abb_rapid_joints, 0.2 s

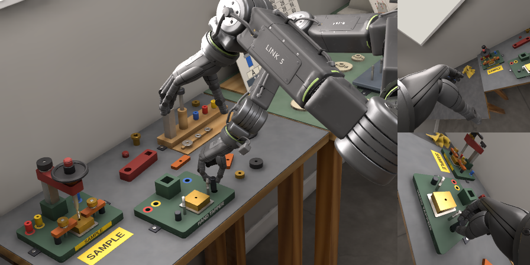R joints 79 31 -109 104 34 -61 87, 527 -67 58, 0 0 -100, 99 13 0, 8, tips 13 29 104, 20 50 105, 6 50 105, -9 35 47, -18 35 43. L joints 164 68 -129 113 101 -81 40, 441 311 472, 0 0 -100, -100 0 0, 81, tips 13 10 103, 18 -89 104, 3 -90 105, -11 -90 102, -24 -88 86. Torso joints 800. Base. Camera 135 1287 1010, 26 -83 -50, -96 -26 -7
T_ROB_R: MoveAbsJ [79.5,31.5,-109.2,103.5,34.0,-60.6,87.4], vmax, fine, tool0;
T_ROB_R: g_MoveTo 8.4;
T_ROB_R: Set_thumb [12.9,29.3,104.4];
T_ROB_R: Set_index [20.1,50.5,105.2];
T_ROB_R: Set_middle [5.7,50.0,105.3];
T_ROB_R: Set_ring [-8.7,35.2,47.1];
T_ROB_R: Set_little [-18.3,35.2,43.1];
T_ROB_L: MoveAbsJ [164.3,67.6,-129.3,113.1,100.7,-81.1,40.0], vmax, fine, tool0;
T_ROB_L: g_MoveTo 80.6;
T_ROB_L: Set_thumb [12.6,10.4,103.3];
T_ROB_L: Set_index [17.7,-89.0,104.3];
T_ROB_L: Set_middle [3.3,-89.5,105.2];
T_ROB_L: Set_ring [-10.5,-90.1,102.1];
T_ROB_L: Set_little [-23.7,-87.9,85.7];
Set_torso [799.6];
Set_base [0.0,0.0,0.0];

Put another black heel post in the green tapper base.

T_ROB_R: MoveAbsJ [79.0,31.7,-109.4,104.4,32.0,-61.4,88.5], vmax, fine, tool0;
T_ROB_R: g_MoveTo 0.0;
T_ROB_R: Set_thumb [13.9,43.5,99.3];
T_ROB_R: Set_index [18.7,43.9,102.9];
T_ROB_R: Set_middle [5.2,42.1,101.5];
T_ROB_R: Set_ring [-8.4,35.0,47.2];
T_ROB_R: Set_little [-17.9,34.8,43.0];
Set_base [0.2,0.0,0.0];
